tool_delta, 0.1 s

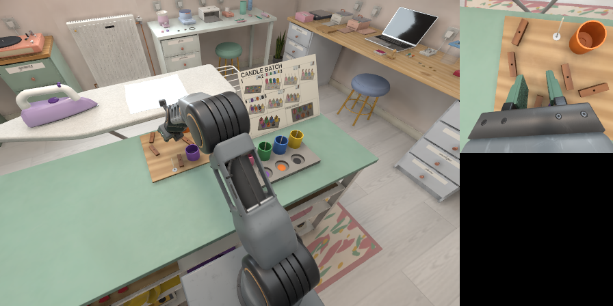R -246 585 628, -39 82 42, 72 0 69, 35. Base. Head -26 48. Camera 687, 0 74 67, 100 0 0

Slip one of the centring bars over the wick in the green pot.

R524460526502499497500 B500500500
